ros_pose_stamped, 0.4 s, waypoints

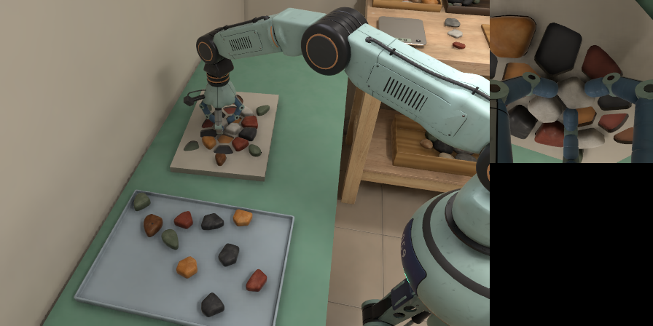R 566 -395 23, 0 -1 -100, 5 -100 1, 34, tips 0 -25 132, 22 12 132, -22 12 132. Base. Camera 388 532 765, 9 -72 -69, -99 -11 -1
pose: {position: {x: 0.5662, y: -0.3949, z: 0.0228}, orientation: {x: 1.000, y: 0.023, z: -0.001, w: 0.006}}
gripper: {position: 0.0336}
thumb: {thumb_x: 0.0000, thumb_y: -0.0247, thumb_z: 0.1316}
index: {index_x: 0.0216, index_y: 0.0124, index_z: 0.1324}
middle: {middle_x: -0.0219, middle_y: 0.0118, middle_z: 0.1323}
base: {forward: 0.0000, left: 0.0000, turn_left: 0.000}

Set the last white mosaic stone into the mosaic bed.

pose: {position: {x: 0.5660, y: -0.3948, z: 0.0276}, orientation: {x: 1.000, y: 0.023, z: -0.002, w: 0.005}}
gripper: {position: 0.0474}
thumb: {thumb_x: 0.0000, thumb_y: -0.0317, thumb_z: 0.1316}
index: {index_x: 0.0264, index_y: 0.0155, index_z: 0.1324}
middle: {middle_x: -0.0284, middle_y: 0.0159, middle_z: 0.1324}
base: {forward: 0.0000, left: 0.0001, turn_left: 0.000}
